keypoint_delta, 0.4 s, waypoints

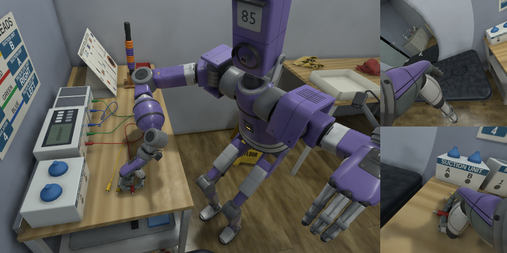R -162 741 484, 9 92 -38, -97 0 -23, 2, tips 18 34 106, 19 58 107, 6 43 73, -10 40 65. L 281 352 219, 0 100 0, 78 0 62, 96, tips 15 12 123, 21 -106 124, 4 -106 125, -13 -107 122. Base. Camera 1517, 5 64 76, 100 -8 0

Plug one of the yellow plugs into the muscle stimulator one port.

R502499501494500498502500501t503520488i503481487m501500495r500500496 L500500500 B500501500
